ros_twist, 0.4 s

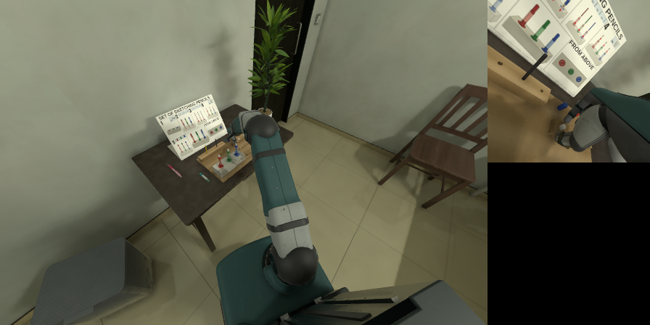R 776 -48 41, 6 -15 -99, 99 12 4, 11, tips 15 29 125, 15 65 125, 7 43 74. Base. Camera 14 148 728, 62 -21 -75, -32 -95 0

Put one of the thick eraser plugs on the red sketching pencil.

twist: {linear: {x: 0.000, y: 0.000, z: 0.000}, angular: {x: 0.00, y: 0.00, z: 0.00}}
gripper: {position: 0.004}
thumb: {thumb_x: 0.000, thumb_y: 0.012, thumb_z: 0.000}
index: {index_x: 0.000, index_y: -0.010, index_z: 0.000}
middle: {middle_x: 0.000, middle_y: 0.000, middle_z: 0.000}
cmd_vel: {linear: {x: 0.000, y: 0.000}, angular: {z: 0.000}}
